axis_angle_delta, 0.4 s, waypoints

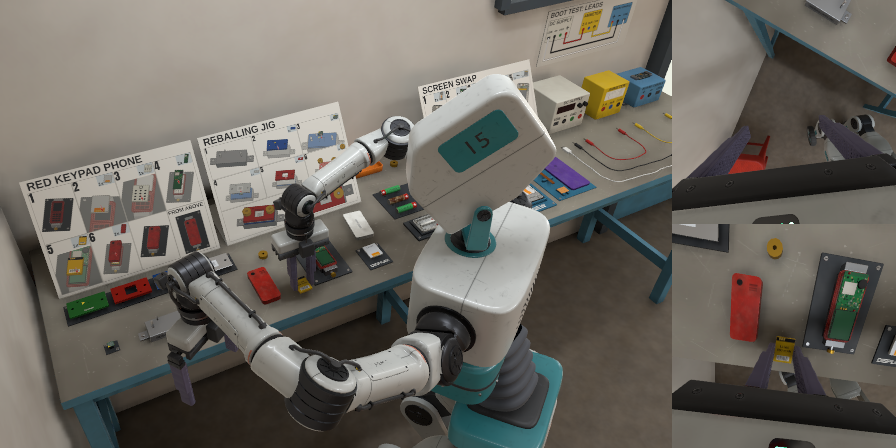R 459 13 39, 0 0 -100, -57 -82 0, 33. L 425 412 173, 0 0 -100, 0 -100 0, 128. Base. Camera -124 954 1166, 35 -68 -65, -88 -47 1

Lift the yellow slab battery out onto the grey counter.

right position: 0.0 0.5 -2.4; rotation: 0.82 -0.58 0.00 0.3; gripper: 2.9
left position: 0.0 0.0 0.0
base: 0.0 0.0 0.0
